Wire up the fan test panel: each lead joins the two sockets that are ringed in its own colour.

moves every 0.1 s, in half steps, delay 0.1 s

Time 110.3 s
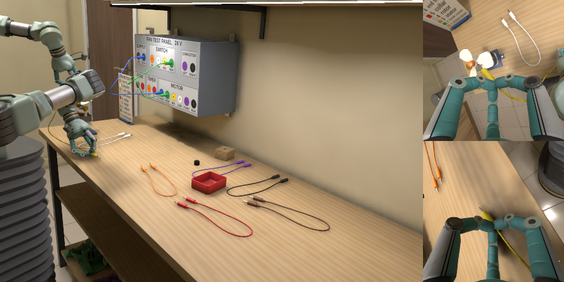C519 R391634582553580471431561539002t500493629i509504632m491504632e401560549 L357577636519591536571513431000t500510633i504498630m492494633e276519603

R499432498i487494490m514494489 L528428497507518496500
R499406498 L548420485511524495500
R498388496501498502500 L567420473514532493500
R497390495506486499500 L581428460515536490500
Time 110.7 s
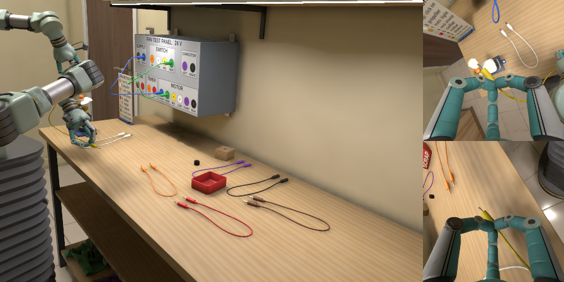C519 R390622582553580471431561539001t500493629i509504632m491504632e401552548 L362566636525589538564514424000t500510633i504498630m492494633e278516601

R498406492511472495500 L586438453515540490500
R496426491516462492500 L588446448514538488500
R496440493518458491500 L589452445513538489500
R496450491519456493500 L589456445510534488500
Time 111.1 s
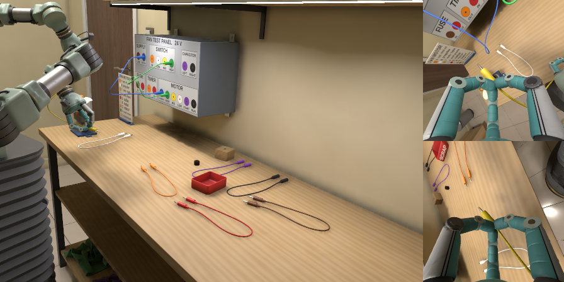C519 R390607582559580485427560532001t500493629i509504632m491504632e401538543 L377555629539584538546518413000t500510633i504498630m492494633e284513599

R496456493518456491500 L583460448508528489500
R497458490516456492500 L568468457507520492500
R497460490516456492500 L550474466504512496500
R496460491519456493500 L528484480
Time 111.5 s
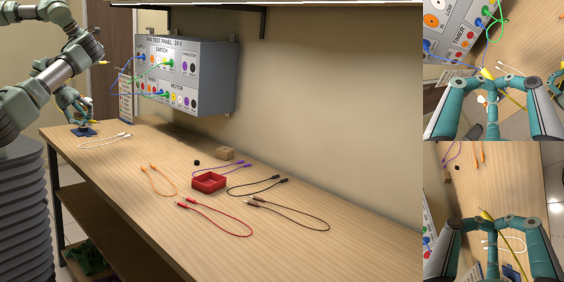C519 R390599582563577509423561518001t500493629i509504632m491504632e405530538 L391549621549580535533520408000t500510633i504498630m492494633e292511597

R496460491519456493500e535476467
R495460489519456493500
R496460491518456491500
R496460491518456491500
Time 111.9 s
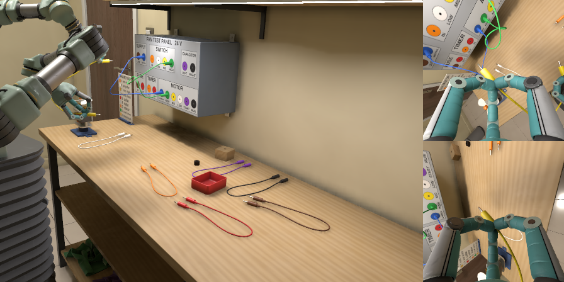C519 R389593581561572534423563505001t500493629i509504632m491504632e410525532 L393548619550580535532520408000t500510633i504498630m492494633e294511596

R495458489519456493500
R494454487519456493500
R494450487517458494500
R494450487514464493500
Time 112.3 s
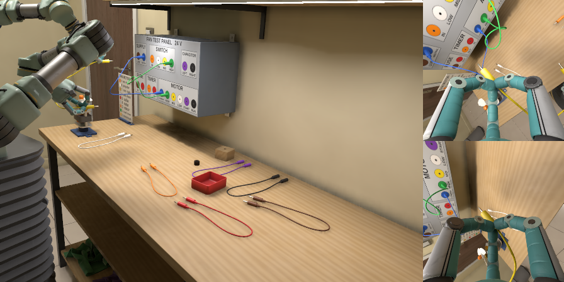C519 R388586580552564556426567492001t500493629i509504632m491504632e416521524 L393548619550580535532520407000t500510633i504498630m492494633e294511596

R493454490513470494500
R494468492
R496482496
hold
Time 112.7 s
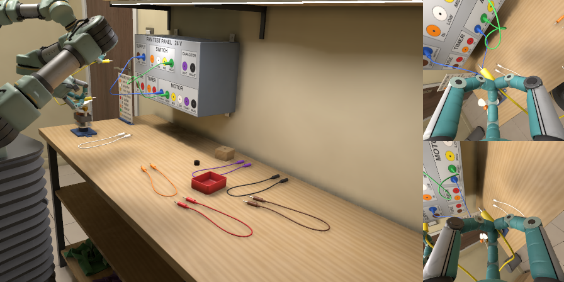C519 R386579580544559568430570485001t500493629i509504632m491504632e421518517 L393548619550580535532520408000t500510633i504498630m492494633e294511596

hold
hold
hold
B502503497
B508511488
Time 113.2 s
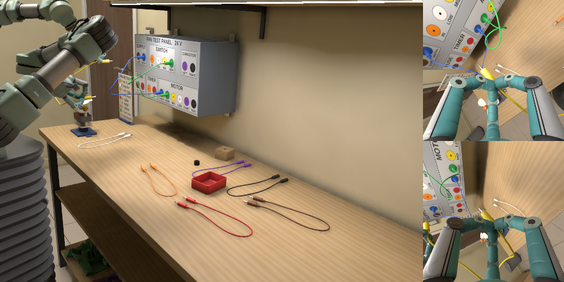C519 R386579580544559568430570485001t500493629i509504632m491504632e421517517 L393548619550580535532520408000t500510633i504498630m492494633e294511596

B517524476
B525535464
B532544456
B536549451
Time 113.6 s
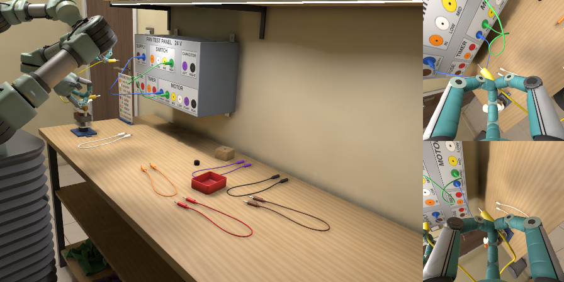C519 R390579586549559564429570490001t500493629i509504632m491504632e419518521 L400548625552580531525521405000t500510633i504498630m492494633e298511608

L499496498500502500500 B537550449
B534546451
B530540458
B523531468
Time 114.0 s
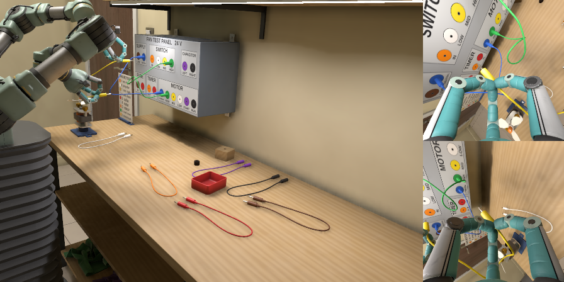C519 R396579601558559556429570500001t500493629i509504632m491504632e416518530 L411548638556580523511520403000t500510633i504498630m492494633e309511633

L499494489 B514519480
hold
hold
hold
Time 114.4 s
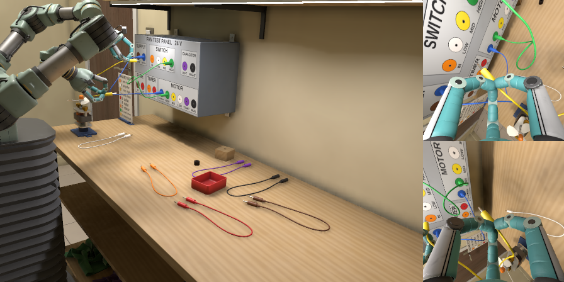C519 R399579604561559553429570503001t500493629i509504632m491504632e416517534 L416548641557580520506520402000t500510633i504498630m492494633e315511644

hold
R501502506500498500500
hold
hold
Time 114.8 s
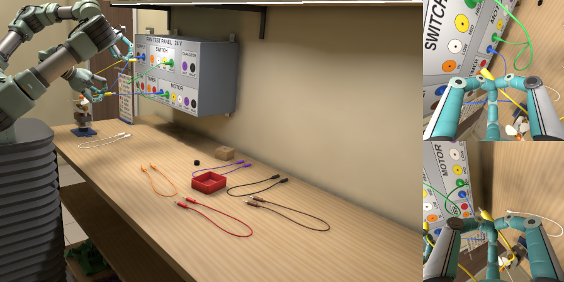C519 R399579603560559554429570503001t500493629i509504632m491504632e416518534 L416548640557580520506520402000t500510633i504498630m492494633e315511644

hold
hold
hold
hold
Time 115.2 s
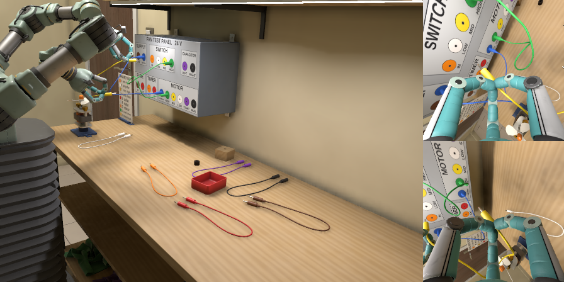C519 R399579603560558554429570503001t500493629i509504632m491504632e416518534 L416548640557580520506520402000t500510633i504498630m492494633e314511644

hold
hold
hold
R521500492497498499500 L511498486495496494500
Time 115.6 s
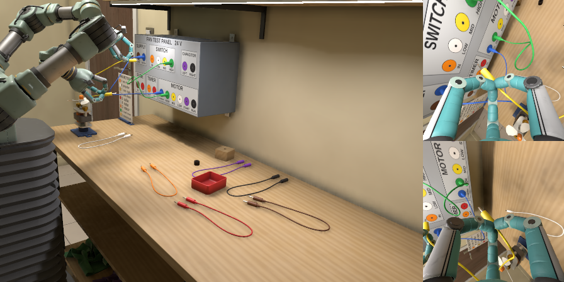C519 R399579604560559554429570503001t500493629i509504632m491504632e416518534 L416548640557580520506520402000t500510633i504498630m492494633e314511644

R545504487496494500500 L524498477488490488500
R579508483489486501500 L536500469478486482500
R601512483485480501500 L540500469473482478500
R617512493478472500500 L539500472468482476500
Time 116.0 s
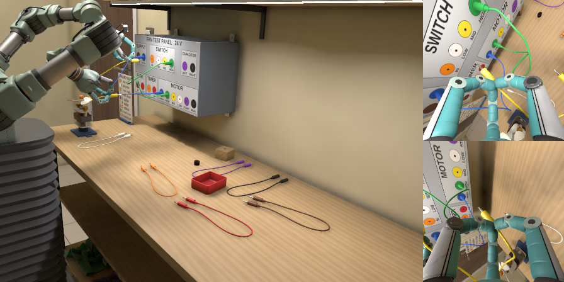C519 R407580602557561555429570497001t500493629i509504632m491504632e421520528 L420548637561577517512512401000t500510633i504498630m492494633e316512644

R623510509475470499500 L537498475465482475500
R623506528477468498500 L533500481463482476500
R622504544479470497500e530544465 L535500485462484477500
R619502560486478498500 L538500490460486477500
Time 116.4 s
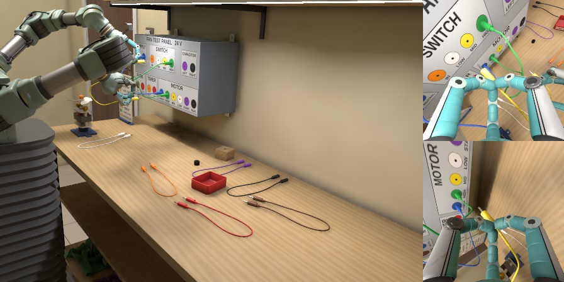C519 R428582604548568555431568475001t500493629i509504632m491504632e432530512 L427548632570571509523489403000t500510633i504498630m492494633e319517647

R614498568490486498500 L545500496461486479500
R598498568 L550498506468490485500
R578496559 L553500516477492489500
R553496543 L546498520
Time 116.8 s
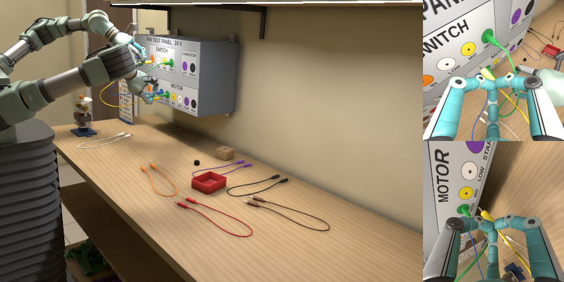C519 R447583615544572554434566465001t500493629i509504632m491504632e434536513 L435548632577564500528467410000t500510633i504498630m492494633e322523650

R535496530 L532498520
R519496515 L516496510
L504496504
hold
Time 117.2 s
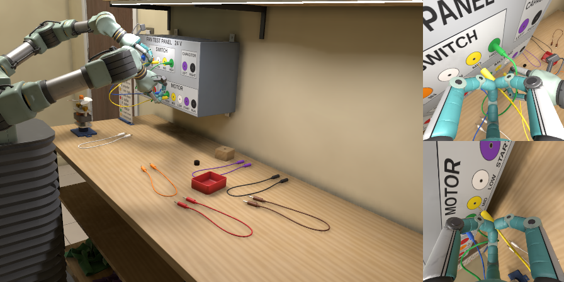C519 R453583620544572554434567465001t500493629i509504632m491504632e435538518 L441548635578562499529463412000t500510633i504498630m492494633e327526650

hold
hold
hold
hold
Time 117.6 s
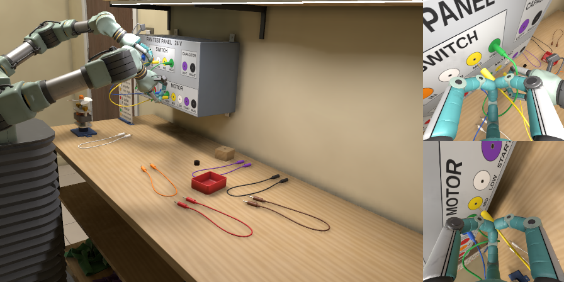C519 R453583620544571555434567466001t500493629i509504632m491504632e435538518 L441548635578562499528463412000t500510633i504498630m492494633e327527650

R496498500
hold
R496498500
hold
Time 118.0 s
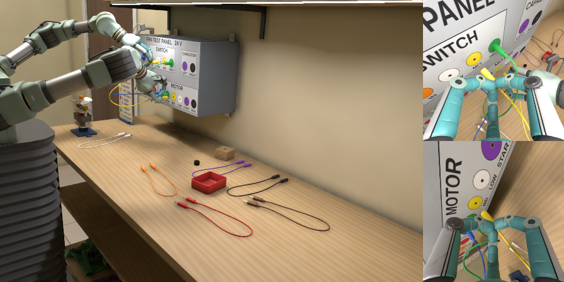C519 R453583621544571555434567466001t500493629i509504632m491504632e434538518 L441548635578562499528463412000t500510633i504498630m492494633e327527650

hold
hold
hold
hold
hold
